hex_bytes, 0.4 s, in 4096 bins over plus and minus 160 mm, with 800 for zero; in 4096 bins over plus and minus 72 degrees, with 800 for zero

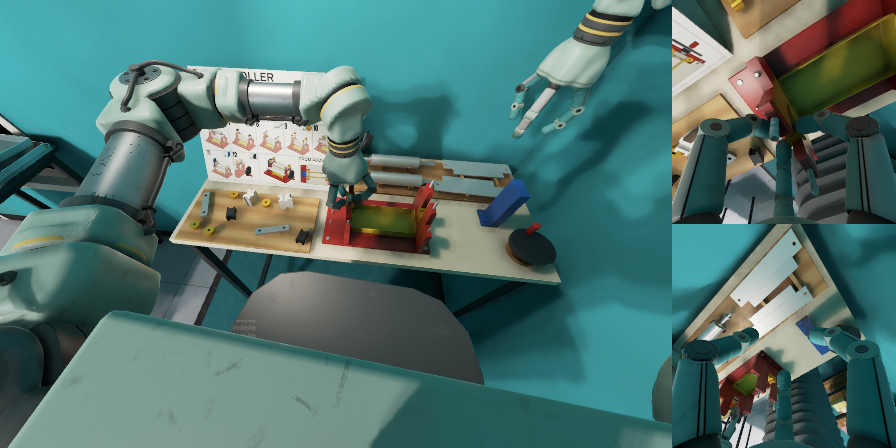R 418 282 457, 0 100 1, 23 1 -97, 65, tips 0 -41 147, 35 21 147, -35 21 147. L 26 419 359, 7 100 0, 99 -7 -11, 20, tips 0 23 133, 12 -8 132, -15 -9 132. Base. Camera 511, 0 83 56, 100 0 0

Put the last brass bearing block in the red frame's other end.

8038028018008008008A28008008008008008008008008007FE7F6880800800800F58800800800800800800800800800800800800
